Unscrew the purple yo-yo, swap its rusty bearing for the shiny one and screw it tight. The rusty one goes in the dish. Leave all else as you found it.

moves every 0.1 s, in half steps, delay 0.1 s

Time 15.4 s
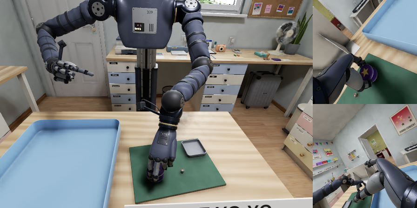C532 R433558392596517476485456411096t515489623i524604625m506606625r490540566l479539560e352541489 L503616336500600500528500596048t518481624i523417628m505420626r490459558l479460553e553561427

R517496500497500492500t500504501i500498500m500498500r499500500l500500499 Lt498469491r499499499l500499499
R522494498497502490500t500498500i500501500r500500501l500500501 L500496500
R529494499496502488500i500503499l500500501 L500476500e513490494
R532492500495502485500 L502452501499502502500t498469491i499503500r500499499
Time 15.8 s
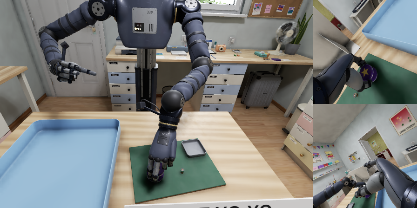C532 R437557392596511475482456412088t515496625i523597627m506601626r490540565l479539559e355546489 L503616336500600500528500596048t517481624i523417628m505419626r490458557l478458551e553561427

R539490500495502485500 L500428511497508507500
R543488500494502483500 L498414525492518514500
R545488501493500480500 L499414540488532523500
R545490501495502481500 L496418552485544531500
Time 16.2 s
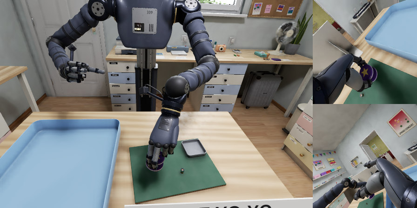C532 R445555392597498474476455414093t515492624i523598627m506602625r490540566l479539560e362558489 L503601339495600497535505594048t516481624i523417628m505419626r490458556l478458551e561559428

R546490499495502481500 L496420559484548535500
R546488499493502480500 L496418559483548536500
R544488498492502482500 L496420559483548536500
R544490498494502483500 L495422556483548536500
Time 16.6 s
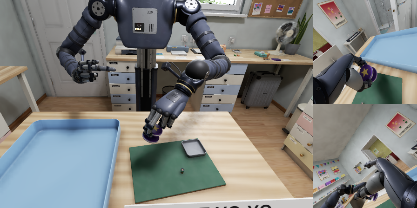C532 R455552392595482473468455417093t515492624i523598627m506602625r490540566l479539560e373571488 L501583351469595491560527575048t516481624i523417628m505419626r490458556l478458551e577560436

R544490498495502481500 L493422555483548538500
R545490501495502481500 L493422555483548538500
R543490500494502483500 L493420555483548536500
R539490499494502483500 L494422553483550536500
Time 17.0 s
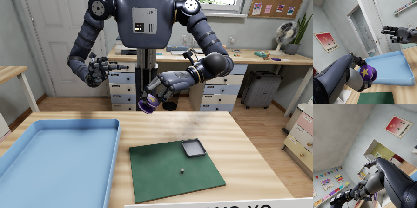C532 R466549391590465473459457419093t515492624i523599627m506602625r490540566l479539560e389582486 L498563365439579496572557541048t516481624i523417628m505419626r490458556l478458551e581562441

R535492499495502485500 L492422553483550536500t498469491m500529490r500499500
R529494499496500488500 L492424553483548536500
R524494499496500488500 L491426550484546535500
R520496499497502490500 L490432546485542533500
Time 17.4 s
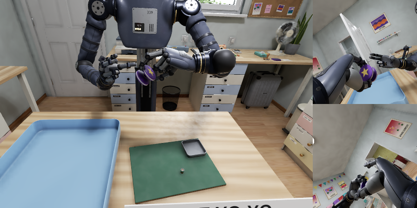C532 R473546391586456474454458421093t515492624i523599626m506602625r490540566l479539560e397586484 L496547376424564510564576510048t515481624i523417628m506419626r490457556l478458551e576564439

R515496500498502495500 L493448534488534525500
R509498499499500497500 L496466522493522517500
L497482512497510507500
R502500501 L499494504499504502500
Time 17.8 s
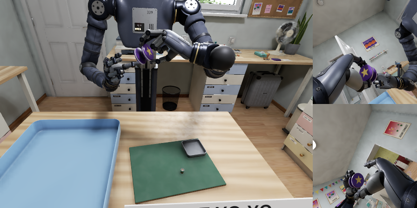C532 R476546391583451474452459422093t515492624i523599626m506602625r490540566l479539560e402587483 L494535385417550525549586488048t514481624i523417628m506419626r490457556l478458551e568563434

hold
L500500500
hold
hold
R512492496t500505500i500500499m500495500 L500502500
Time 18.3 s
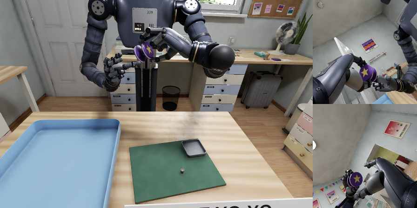C532 R476546391583451474452460422093t515492624i523599626m506602625r490540566l479539560e402588483 L494535385417550526548587487048t514481624i523417628m506419626r490457556l478458551e568563434

R526484493i500500499 L502502501
R534480490i500501499m500495500 L502502501
R534478490t500504500i501503498m500495500 L504502501
R527482491t500505500i501504498m500495500 L502502501
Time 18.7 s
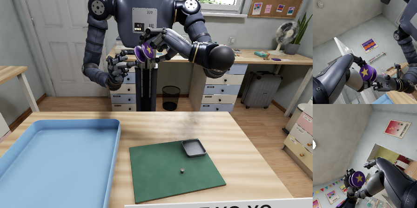C532 R481543389583451474452460422084t515497624i523595627m506597625r490540566l479539560e407589481 L494535385417550526548587487048t514481624i523417628m506419626r490457556l478458551e568563434

R519488495i501507498m500495500
Rt500504500i500509498m501495500 L500500500
R502498501t500504500m501495500
Rt500504500m500495500
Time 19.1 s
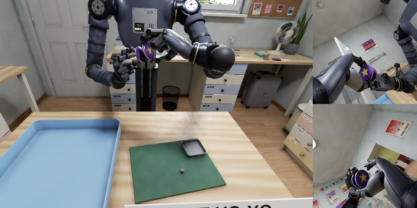C532 R486540388583451474452460422077t515502625i524598627m506591625r490540566l479539560e411590479 L495536385417550526548587487048t514481624i523417628m506419626r490457556l478458551e568563434

Rt500504500m500495500
Rt500504500m500495500 Lt501469491
Rt500504500m500495500
Rt500504500m500495500 L499500502
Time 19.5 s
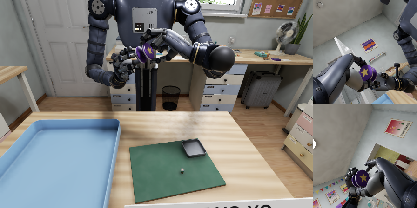C532 R486540388583451474452460422072t515507625i524604625m506585625r490540566l479539560e411590479 L495536385417550526548587487048t514481624i523417628m506419626r490457556l478458551e568563434

Rt500503500m500495500
Rt500503500m500495500
Rt500503500m500495500
Rt500503500m500498500
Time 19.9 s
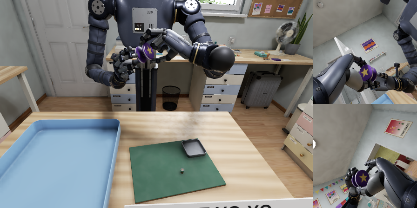C532 R486540388583451474452460422066t515511625i524604625m506579625r490540566l479539560e411590479 L495536385417550526548587487048t515482624i523417628m506419626r490457556l478458551e568564434

Rt500505500i500496501m500497499
R500500500t501520497i500488503m500490497r500500497l500500498
Rt502533493i499481504m499484495l501500497
Rt502535491i499482502m499481494r500500497
Rt502534491i499487500m499478493r500500497l501501497
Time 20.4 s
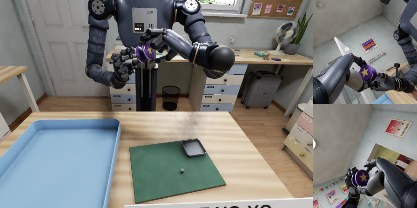C532 R486540388583451474452460422055t516515624i523593628m506578625r490540564l479539558e411590479 L495536385417550526548587487048t515481624i523417628m506419626r490457556l478458551e568564434

Ri500492498m500476492r500500497
Ri500496499m500475492r500500497l500500498
Rr500500497l500500498
Rt502533491l500500498
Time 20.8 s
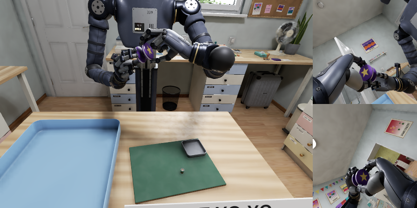C532 R486540388583451474452459422048t516517624i523582627m506579626r491540560l479540555e411590479 L495535385417550526548587487048t515481624i522417628m505419626r490457556l478458551e568564434

R498498499496502499500r500501497l500501498 L502500501503498499500
R499500497479512504500 L502500501515490495500e521502513
R499502497458526513500 L502500501532482489500
R501500498438538520500t499532490m500475492r499501499l500501499 L504500501549472485500
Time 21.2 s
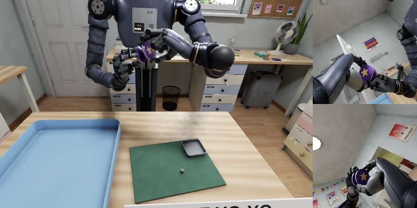C532 R486540388583451474449449431048t520518624i523582628m505579626r491541557l479540552e411589477 L494535385417550526551586497048t512481624i523417628m506419626r490457556l478458551e570564435

R500498500421546524500t495532491 L504500501559464481500
R498498499417550525500 L504500501564462480500t506469491i499503500m499530489
R498498499417550525500t495531491r500501499l500501499 L504500501564462480500
R498498499416548527500 L504498501565462479500e579452523
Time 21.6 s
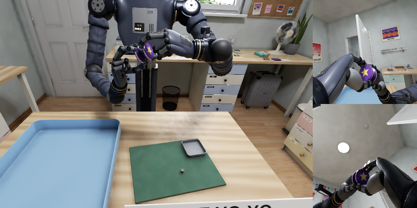C532 R486540388583450473447416491048t518518624i523582628m505579626r490542557l478541552e415587466 L495535386417549526556569546048t514481624i523417628m507419626r490457556l478458551e581564443

R496496499416548527500 L501496503565460479500
R496498499416550527500 L501498503562460480500
R496498500416550527500 L502498501562462480500
R496496500416550527500 L502496501564462480500
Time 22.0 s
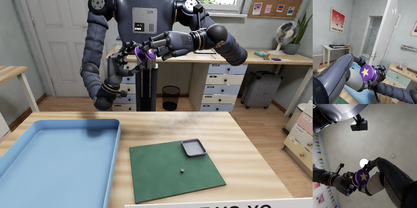C532 R486540388583451474474425561048t517518624i523582628m505580626r490542556l478542551e416581452 L495535386417550526544529585048t515482624i523417628m508419626r490457556l478458551e597551446

R496496500416550527500 L503496499565460479500
R497498501416548527500 L501496498563462478500
R497498501416548527500 L501494498562462480500
R497498503416550527500 L501494496562462480500t503467490
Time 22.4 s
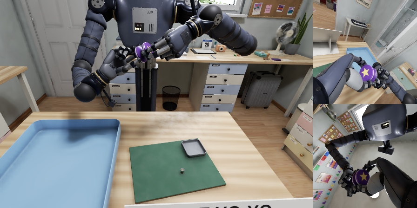C532 R486540388583451474516477596048t516518624i523582628m505580626r490542556l478542551e409575446 L495534386417549526518478596048t515482624i522418628m508420626r490457556l478458551e601538441

R499498504416550527500 L501496496563462478500
R498500506416548527500 L501496496565462479500
R498502506416548527500 L500494496564462480500
R498502506416550527500e459504537 L500494494562462480500
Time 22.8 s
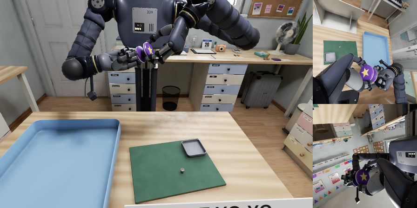C532 R486539388583450474549541577048t516518624i523582628m505580626r490542556l478542551e399573448 L495534386417549526485435575048t515482624i522418628m508420626r490457556l478458551e595529432

R500502506418550527500t498532490m501474490r500501500 L502494494562464480500
R500504506418550527500 L501494496564464480500
R500504506415550529500 L501494496564462480500
R499506504415550529500e481512548 L501494496562462480500t504468490e458460470
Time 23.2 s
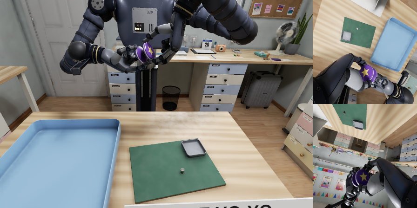C532 R486539388583450474554583514049t514517624i523582628m508580626r490543556l478542551e391574456 L495534385417549526458414529048t515482624i522417628m508419626r490457556l478458551e586522423

R499504504418550527500 L501494496564464480500e470438477
R498504506419550526500 L501494496564464480500e475426481
R500502506419548524500e514520545 L504494495561464481500e475428488
R500502506431542522500e552548564 L506494496552468484500e478442491
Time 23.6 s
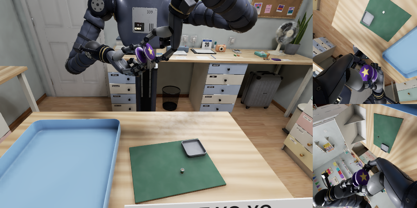C532 R486540388583451474528578444049t514517624i523582628m508580626r490543556l478542551e391579467 L495534385418550526444421474048t517482624i522417628m508419626r490457556l478458551e578511417

R496502505447532515500 L504494495541476489500e479458494
R496502505471518508500t501532491 L504494495524486494500
R498502506490506503500
R496502505498502499500
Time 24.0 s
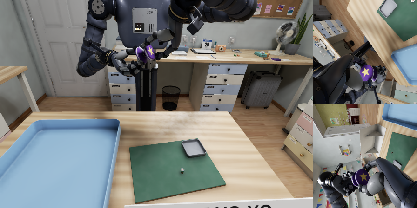C532 R487540388583451474508556418049t514518624i523582628m508580626r490543556l478542551e400586476 L495534384418550526444436447048t517482624i522417628m508419626r490457556l478458551e574502416

hold
R496502505 L504496500t500476494i500503500m498522493
R496502505501498498500 L506498502499502504500t500492499i500501500m499508499
R496502505503498497500 L505500504497502503500t500501500i500499500m500499500
